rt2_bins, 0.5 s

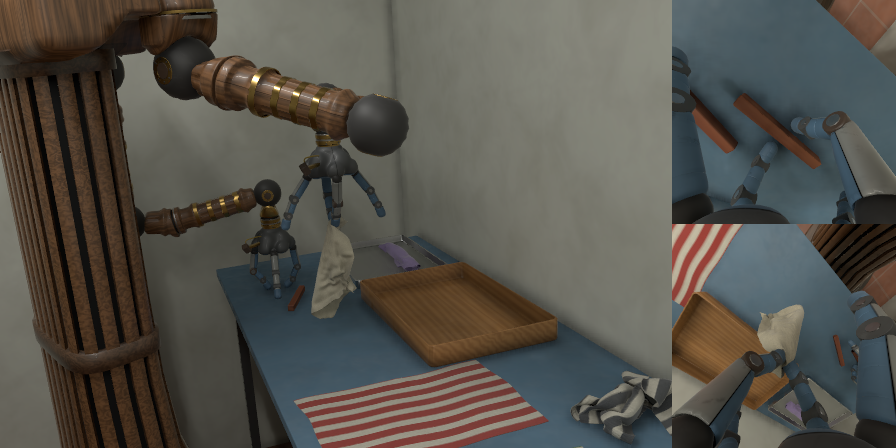R 407 -275 303, 0 1 -100, 42 91 1, 0, tips 0 -9 180, 119 0 176, 0 11 180, -119 0 176. L 485 133 18, 0 0 -100, -84 55 0, 36, tips 0 28 179, 146 0 158, 0 -27 179, -146 0 157. Base. Camera -579 -1548 725, 59 76 -26, 77 -63 -8

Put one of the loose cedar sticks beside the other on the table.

0 128 128 128 128 128 128 255 128 128 128 128 128 128 128 128 128 128 128 128 128 128 128 128 128 128 239 128 120 128 128 128 128 128 137 127 128 128 128 128 128 128
